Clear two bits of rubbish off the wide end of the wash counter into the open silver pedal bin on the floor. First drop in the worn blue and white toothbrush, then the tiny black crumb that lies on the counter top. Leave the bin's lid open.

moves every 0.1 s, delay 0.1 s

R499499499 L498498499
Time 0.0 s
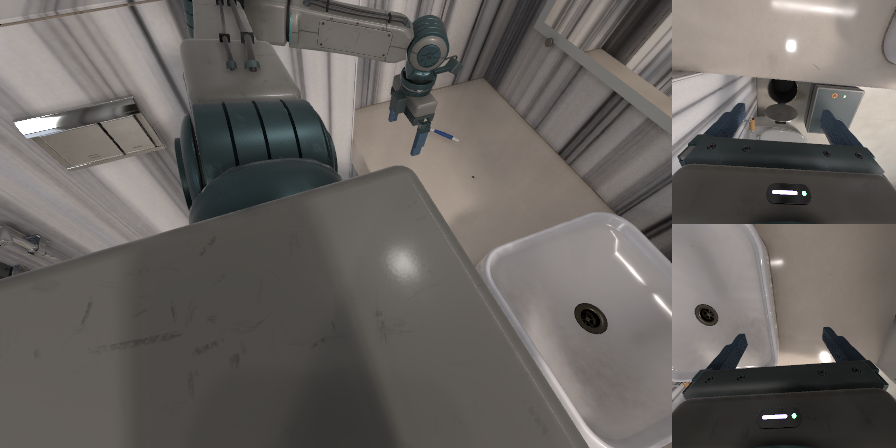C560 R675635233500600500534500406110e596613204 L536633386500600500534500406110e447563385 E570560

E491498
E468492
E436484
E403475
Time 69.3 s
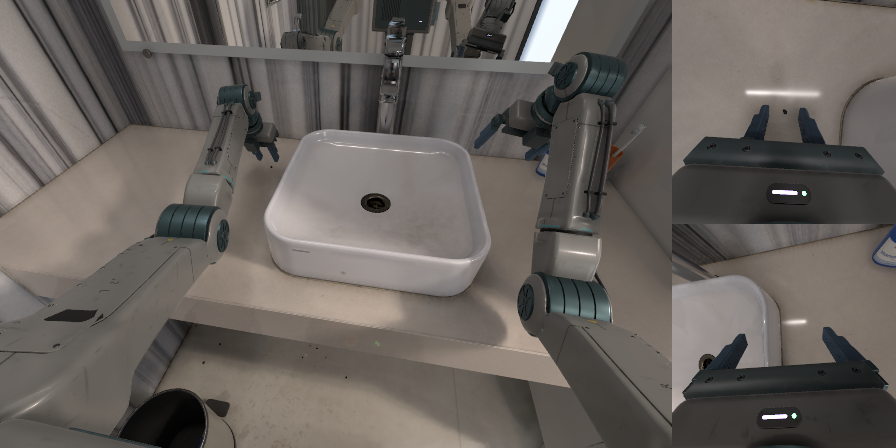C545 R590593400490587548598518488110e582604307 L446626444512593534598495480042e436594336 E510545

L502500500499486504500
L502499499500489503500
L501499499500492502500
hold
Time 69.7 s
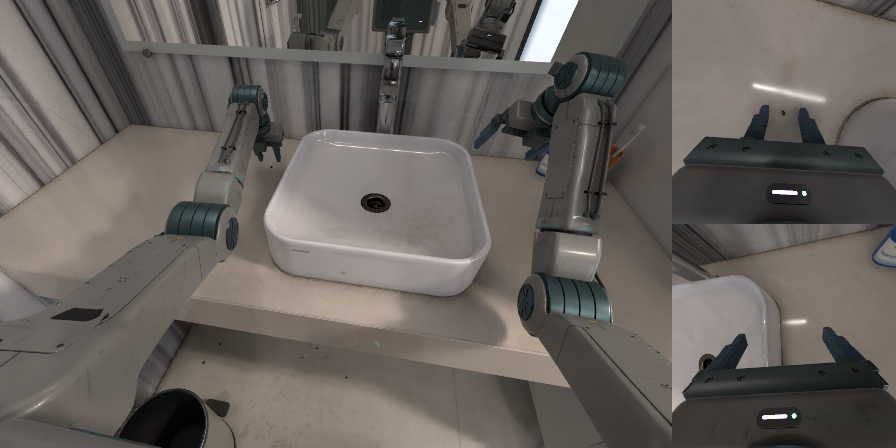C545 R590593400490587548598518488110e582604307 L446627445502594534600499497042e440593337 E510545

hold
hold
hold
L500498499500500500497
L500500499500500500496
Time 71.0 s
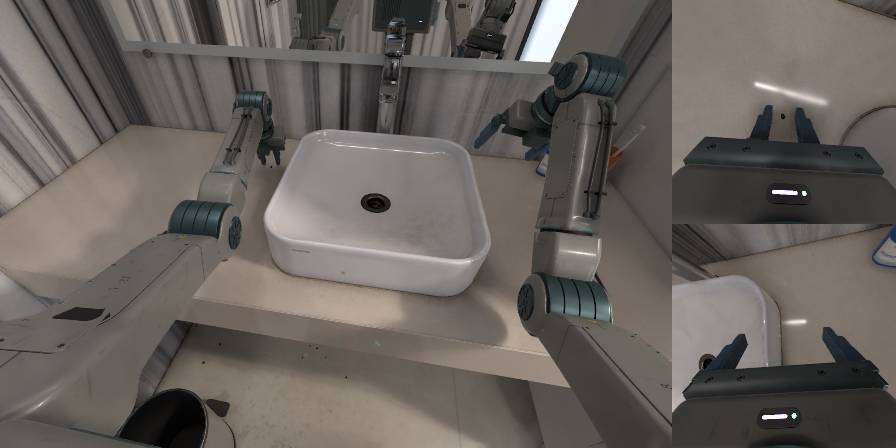C545 R590593400490587548598518488110e582604307 L447631445500594534600500501029e441593337 E510545

L500504498500500500497
L500503498
L500502499500500500497
L500502499
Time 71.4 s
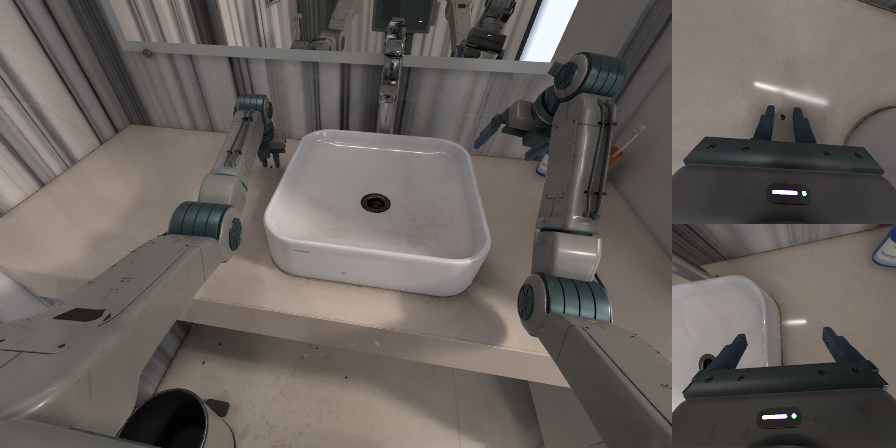C545 R590593400490587548598518488110e582604308 L447632445500594534600500501023e441593337 E510545

L499503499500500500497
L499504499
L499499499500500500497
hold
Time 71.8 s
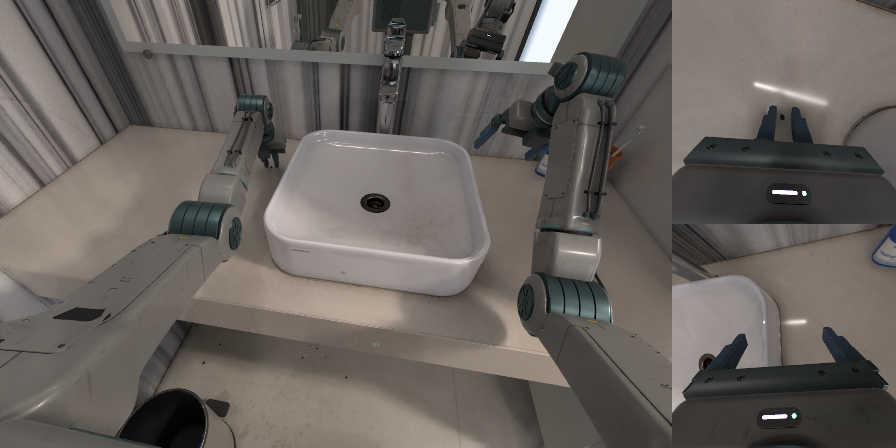C545 R590593401490587548598518488110e582604308 L447632446500594534600500501018e441593337 E510545

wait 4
L499499499500500500497
L499499499500500500496
hold
hold
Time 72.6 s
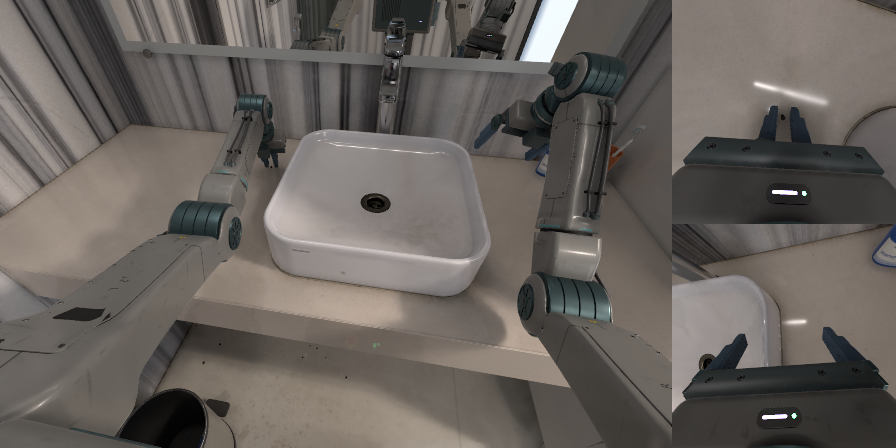C545 R590593400490587548598518488110e582604308 L447632446500594534600500501017e441593337 E510545

hold
L500499498500500500497
hold
L500499498500500500497
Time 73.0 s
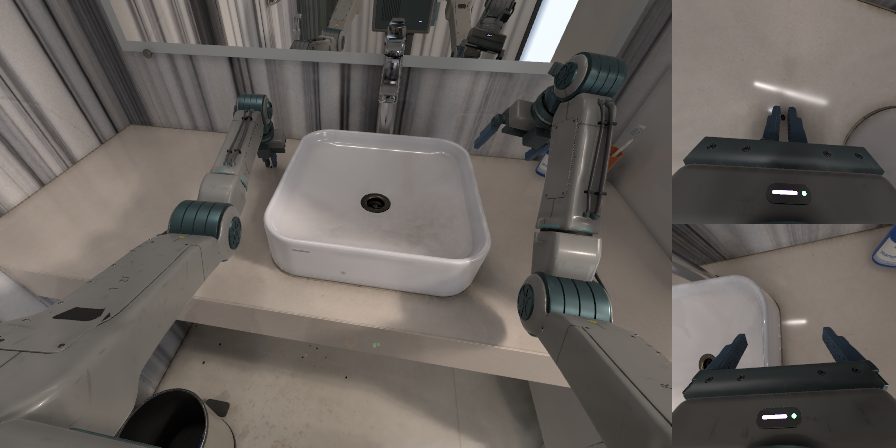C545 R590593400490587548598518488110e582604308 L447632446500594534600500501010e441593337 E510545

hold
hold
L500498499
L500494498
L500489498
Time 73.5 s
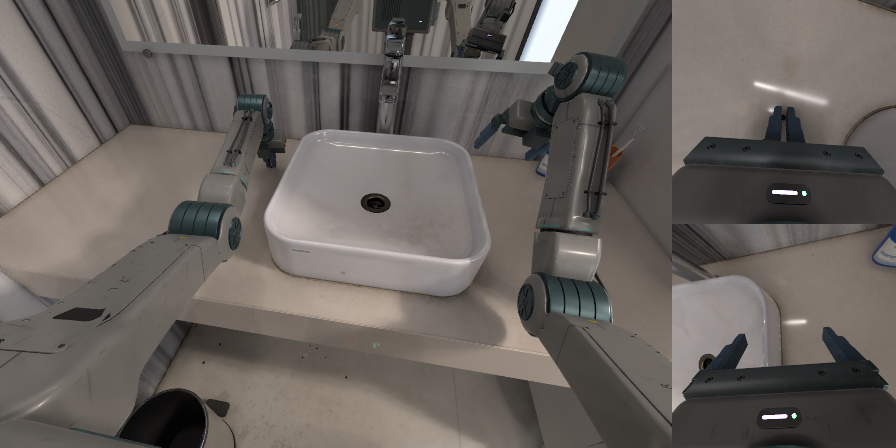C545 R590593400490587548598518488110e582604308 L447632445500594534600500501006e441593337 E510545

L499480497
L499475497
L499475497
L500480497
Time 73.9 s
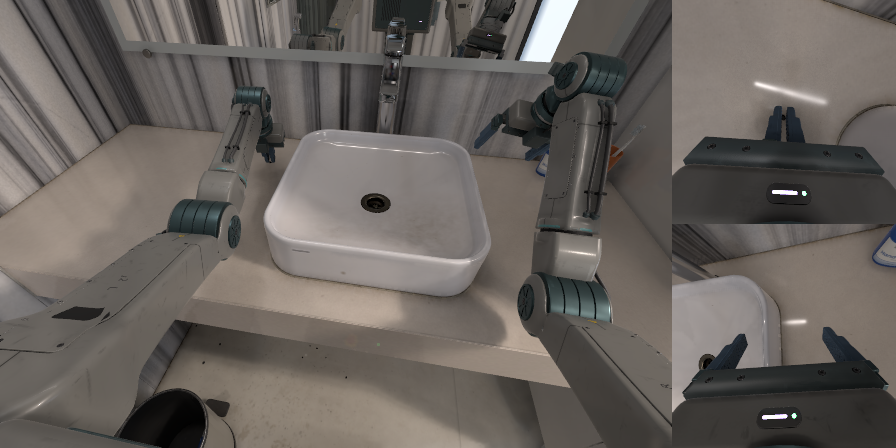C545 R590593400490587548598518488110e582604307 L446627445500594534600500501006e441592337 E510545

L500487497
hold
hold
hold
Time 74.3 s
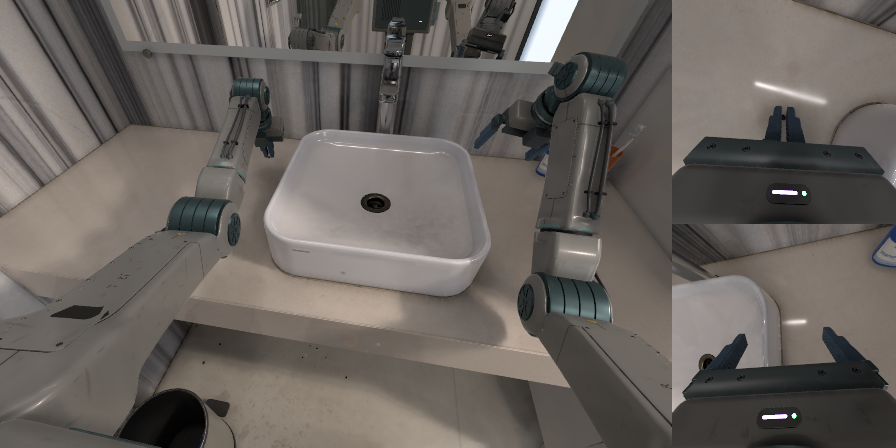C545 R590593400490587548598518488110e582604307 L446623445500594534600500501006e441591337 E510545

hold
hold
hold
L499499499
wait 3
L493493491501501497500
L485488483502501493500
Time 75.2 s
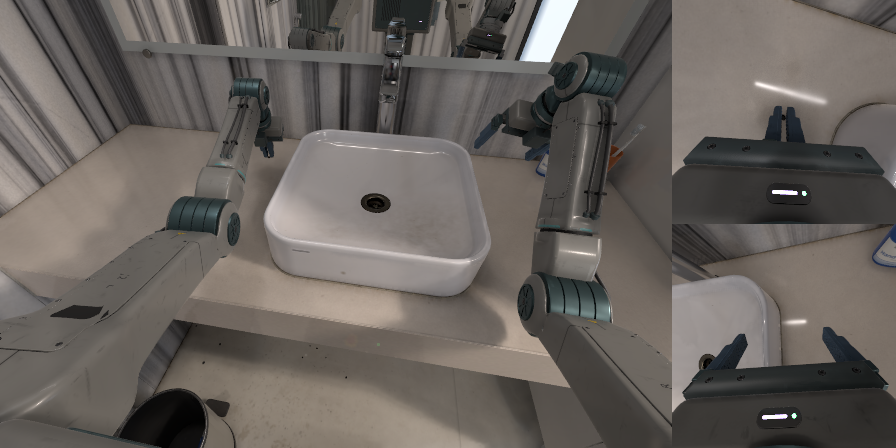C545 R590593400490587548598518488110e582604307 L446623445500594534600500501006e441591337 E510545

L475483473502502489500
L467479465503502486500
L463476456502503485500
L461474449502503485500
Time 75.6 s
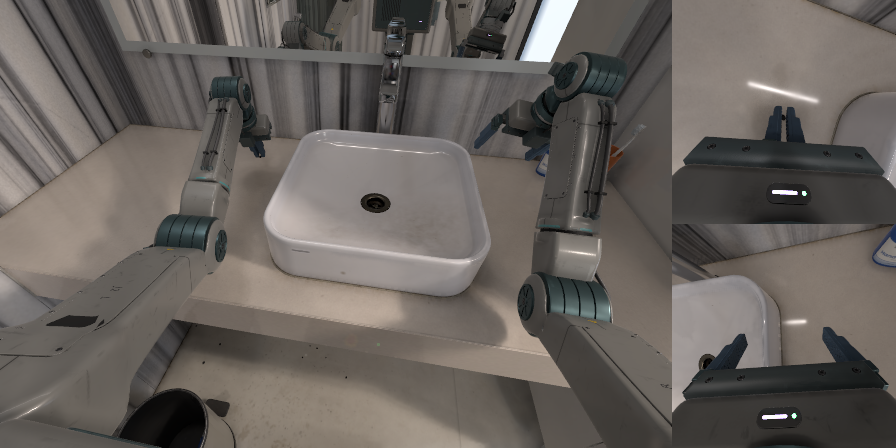C545 R590593400490587548598518488110e582604307 L440619438509593536600490499006e432600333 E510545

L462474443501503487500
L463476440501503489500
L465478437500503491500
L467481434499502494500
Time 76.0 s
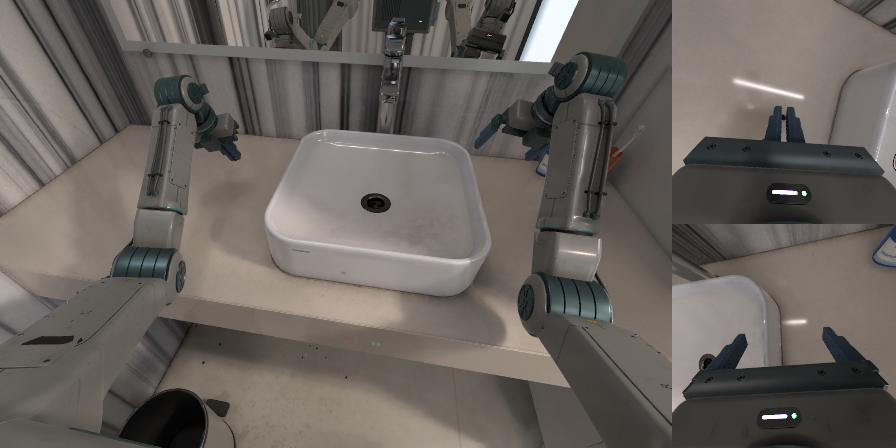C545 R590593400490587548598518488110e582604307 L428611422524589538597475496006e413610324 E510545

L469484432497501497500
L472487430496501499500
L474490428495501502500
L476493426495500504500
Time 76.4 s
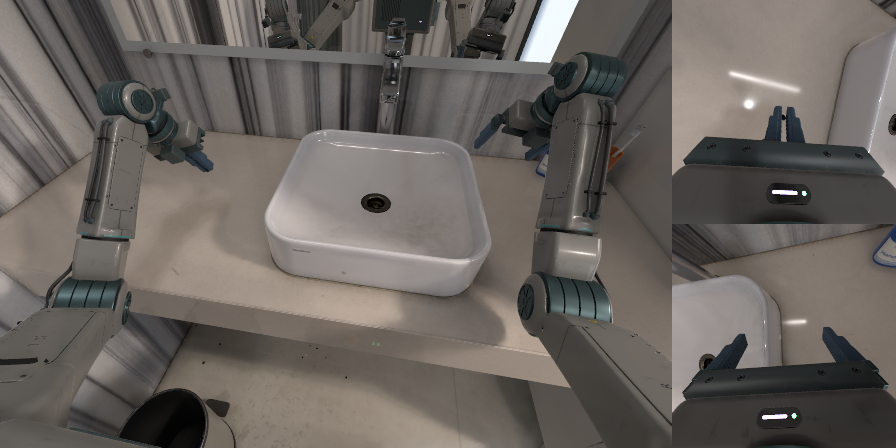C545 R590593401490587548598518488110e582604308 L417606401529589536595471495006e392614311 E510545

L479497425494500507500
L481500424494499509500
L483504424493499511500
L484508424492499513500
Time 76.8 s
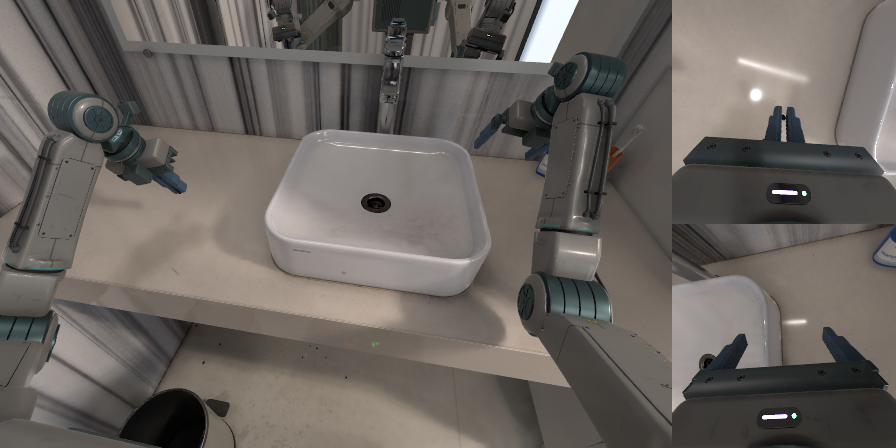C545 R590593401490587548598518488110e582604308 L410605377523592532597477497006e372611295 E510545

L486512424491498514500
L487515424491498516500
L488519425491498517500
L488523426490498518500
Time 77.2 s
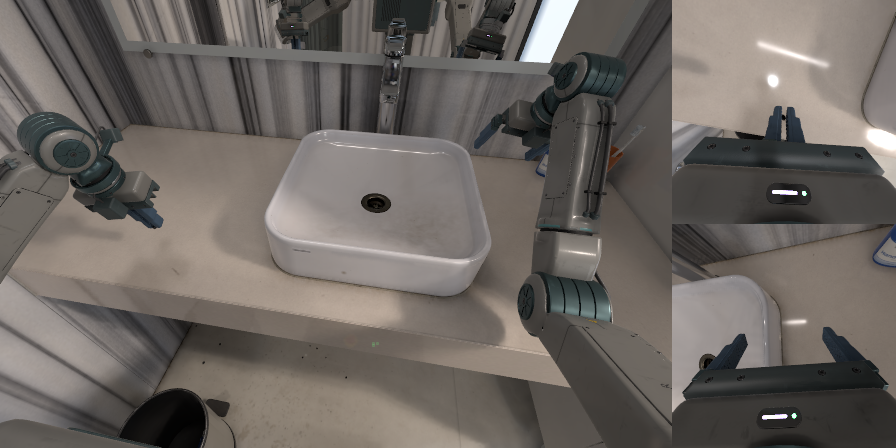C545 R590593401490587548598518488110e582604308 L405609354508597524600492500006e354599277 E510545

L489528427490497518500
L489532429490497517500
L488537433490497517500
L487541436491497516500
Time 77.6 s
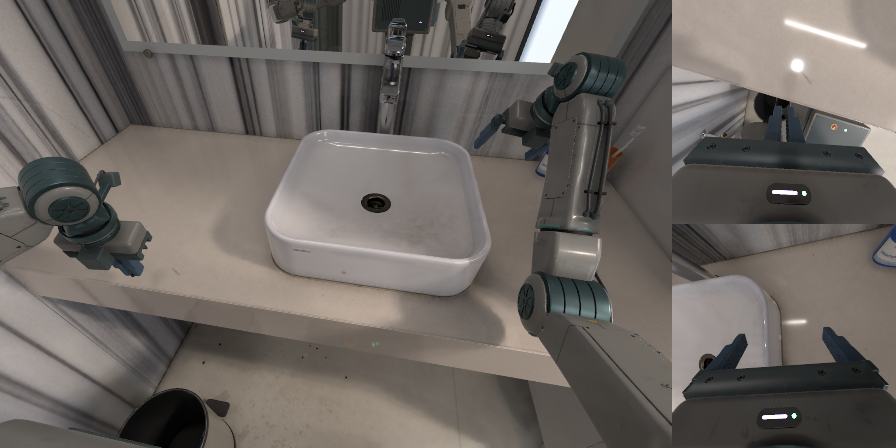C545 R590593401490587548598518488110e582604308 L402618331488598514599512503006e342579264 E510545

L486546442491496514500
L485550447492496512500
L484555453492496510500
L483559457493496508500
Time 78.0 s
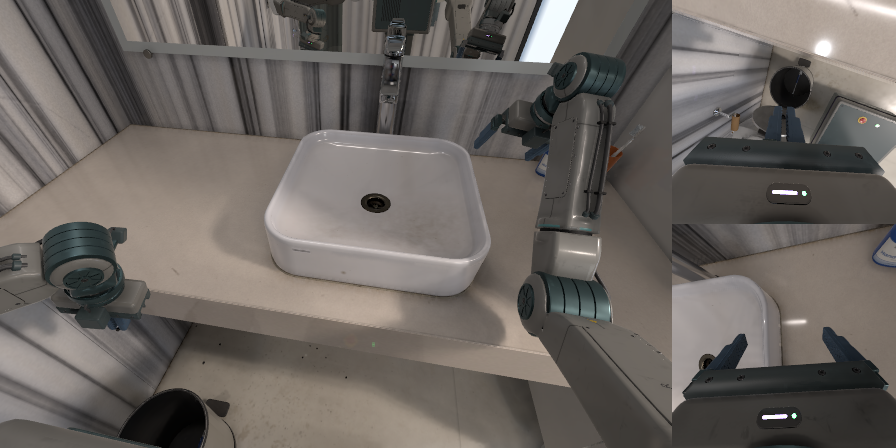C545 R590593401490587548598518488110e582604308 L398633312471596503596528504006e339575258 E510545

L482562463493496507500
L482564468494496506500
L483566474494496504500
L483568478495496503500
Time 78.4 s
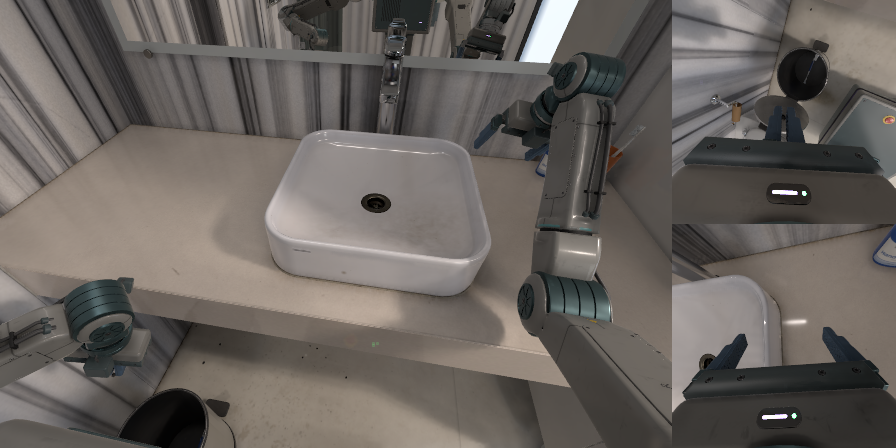C545 R590593401490587548598518488110e582604308 L392653300464593495593536506006e345596242 E510545

L483569483495496502500
L484570486496496502500
L484570490496496501500
L485570492496496501500
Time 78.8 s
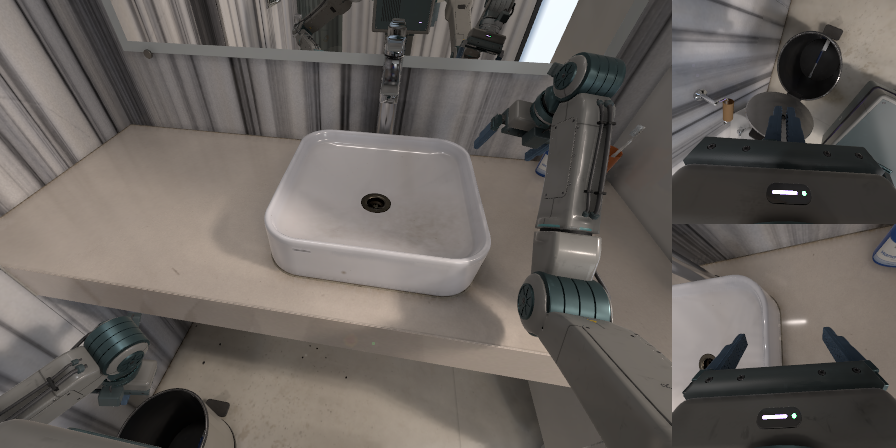C545 R590593401490587548598518488110e582604308 L387675295462592488592539508006e357615227 E510545

L486571495496496501500
L487571497496496500500
L488571500496496501500
L488571502496496501500
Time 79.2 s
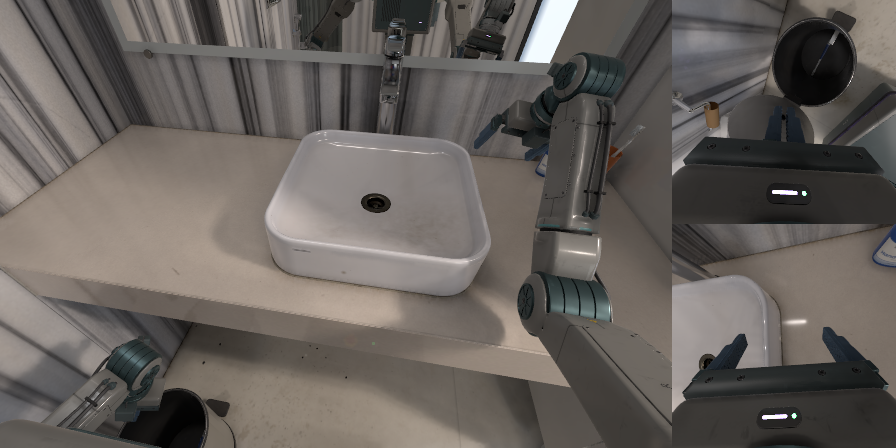C545 R590593401490587548598518488110e582604308 L381699293462591481591540510006e371628220 E510545

L489571503496496501500
L490570504495497501500
L491566504495497502500
L493561504496497503500
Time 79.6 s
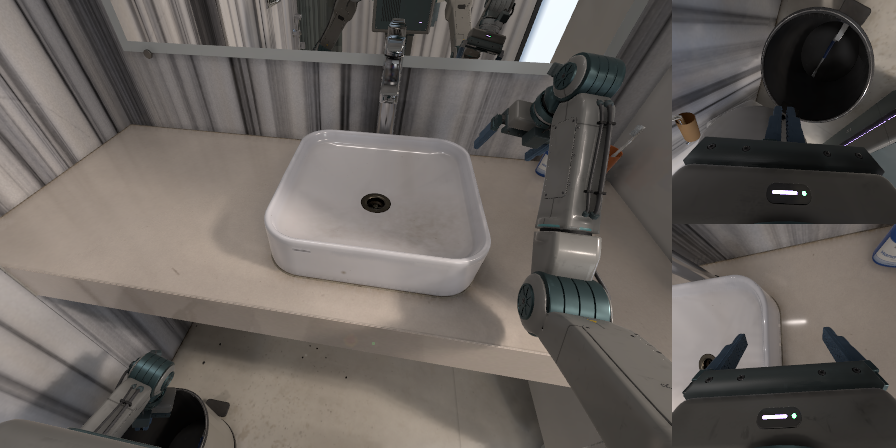C545 R590593401490587548598518488110e582604308 L377722293462589474590542512006e385640224 E510545

L495552504497498503500
L496542504497498502500
L498530504498499502500
L499521502
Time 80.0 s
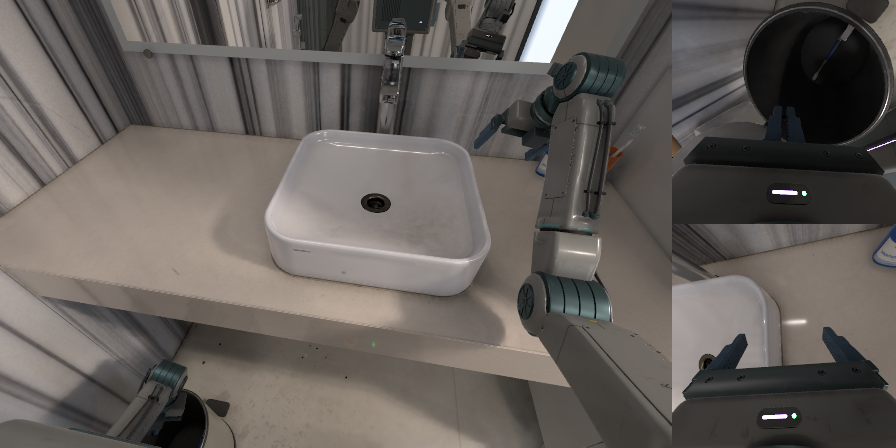C545 R590593401490587548598518488110e582604308 L375741295461586469588545513006e396647234 E510545

L499511501499500501500
L500505500
hold
hold
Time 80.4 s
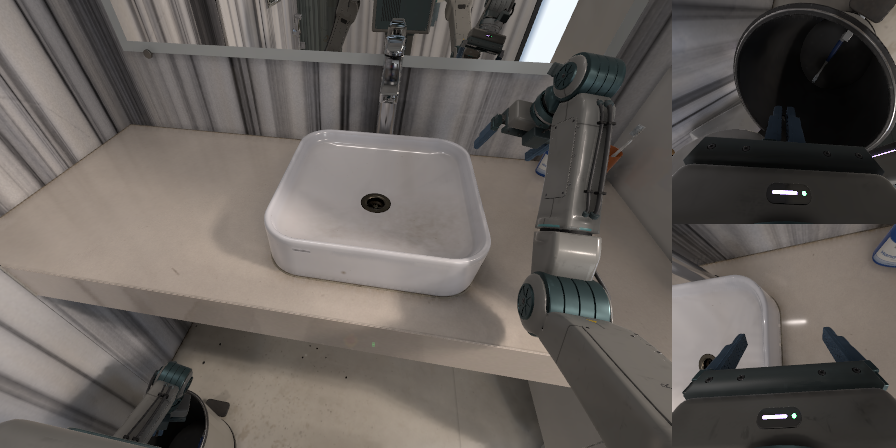C545 R590593401490587548598518488110e582604308 L375747295460585467588546513006e399649238 E510545

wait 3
L500499500
L500499501
hold
hold
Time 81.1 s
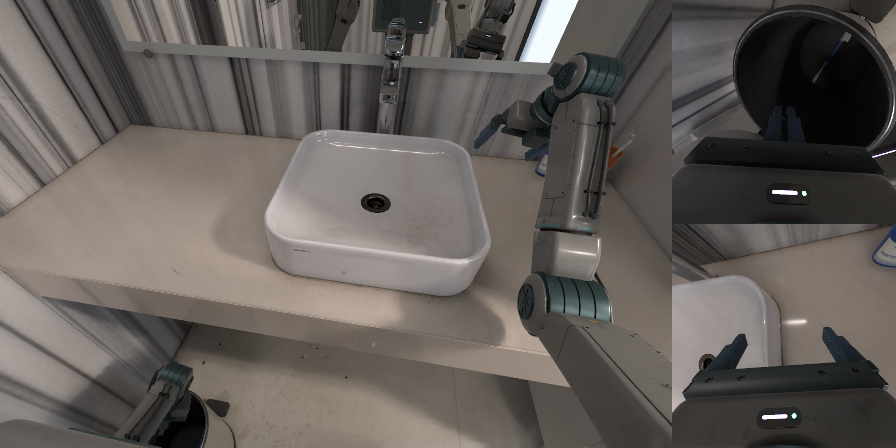C545 R590593401490587548598518488110e582604308 L375747296460585467588546513006e400649239 E510545

hold
L500499499500500500530
hold
hold
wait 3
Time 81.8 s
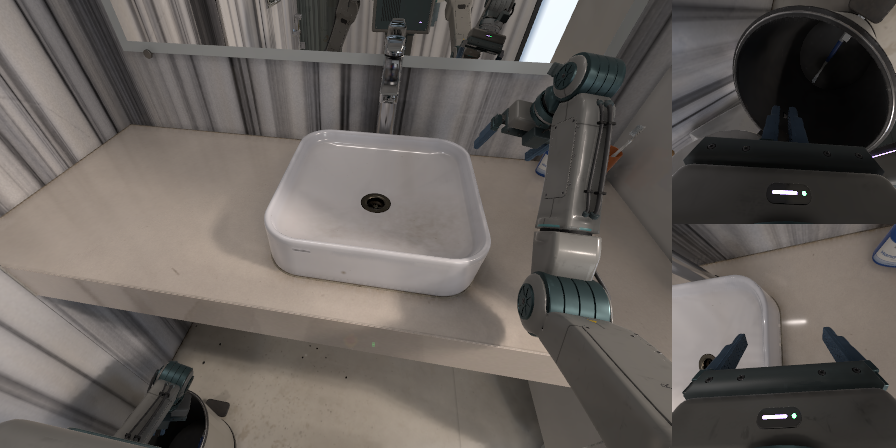C545 R590593401490587548598518488110e582604308 L375747296460585467588546513023e400649239 E510545

L500496500500500500509
L500487499
L500475498500500501516
L501460494499500502500
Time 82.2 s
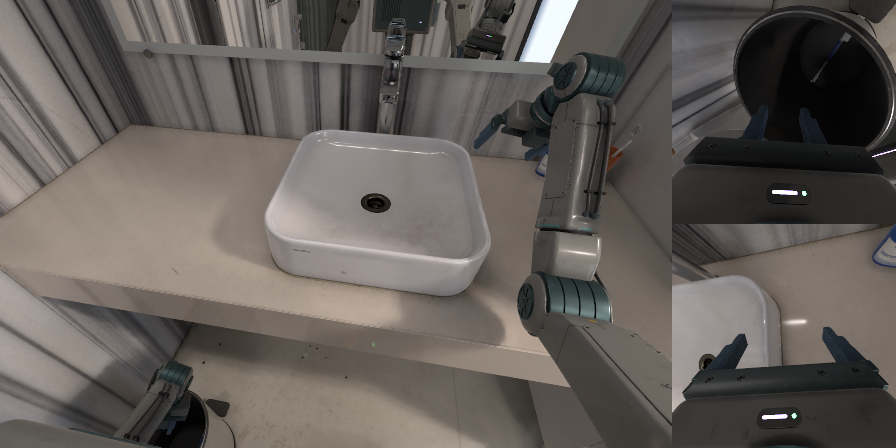C545 R590593401490587548598518488110e582604308 L375746296460585467588546512045e399649238 E510545

L503448490498500503516
L505439484497500504500
L507435479496500505516
L507438476495500506500
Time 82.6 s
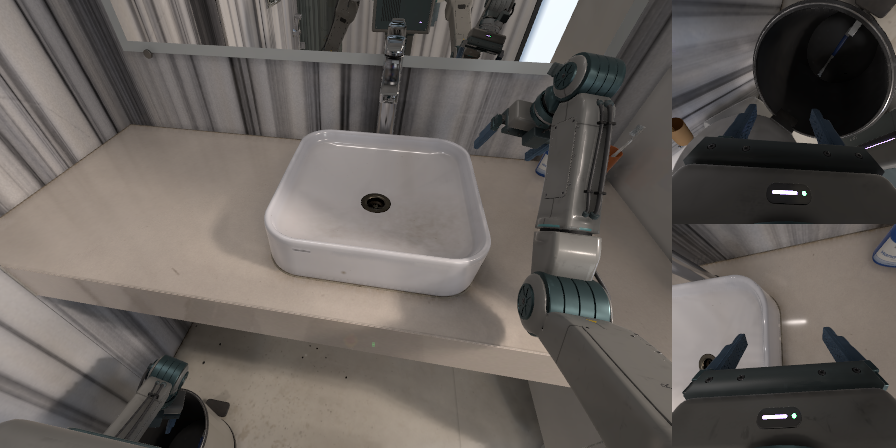C545 R590593401490587548598518488110e582604308 L376732293458584466587549512077e394645231 E510545

L507445475495499507516
L507456478495499506500
L505467482496499505500
L503479488497500503500
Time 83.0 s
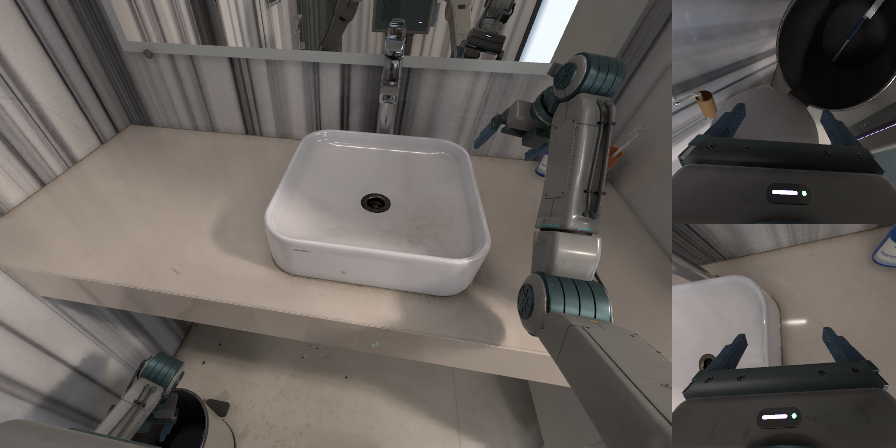C545 R590593401490587548598518488110e582604308 L378714286452579462583555509109e388641223 E510545

hold
L501495497
hold
hold
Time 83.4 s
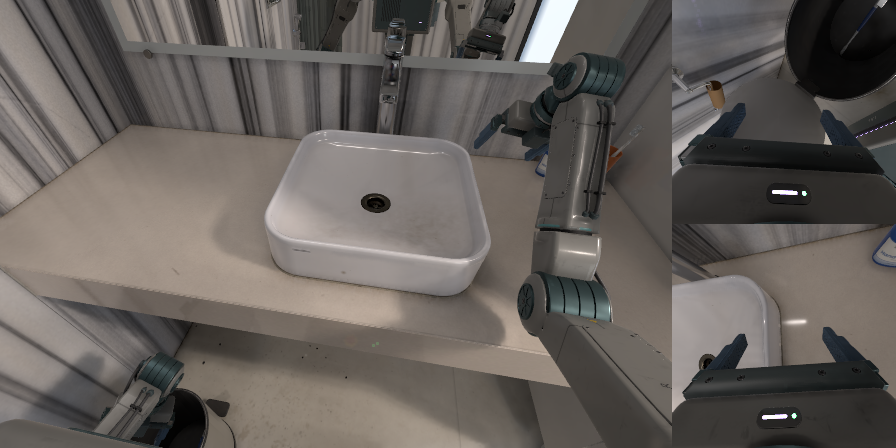C545 R590593401490587548598518488110e582604308 L379709283450577460582557508109e387640221 E510545

hold
hold
hold
hold
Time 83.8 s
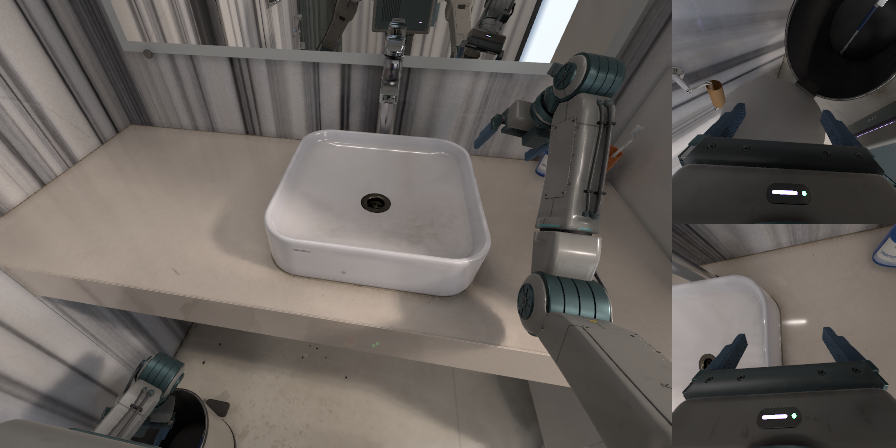C545 R590593401490587548598518488110e582604308 L379709283450577460582557508109e387640221 E510545

hold
hold
hold
hold
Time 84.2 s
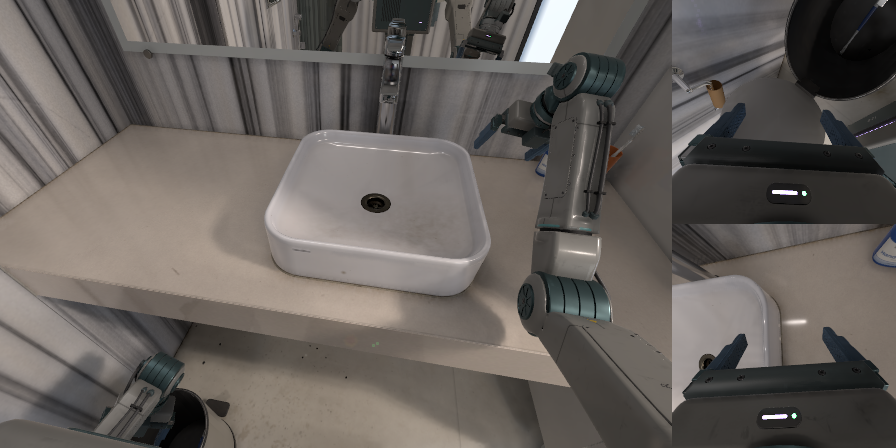C545 R590593401490587548598518488110e582604308 L379709283450577460582557508109e387640221 E510545

done
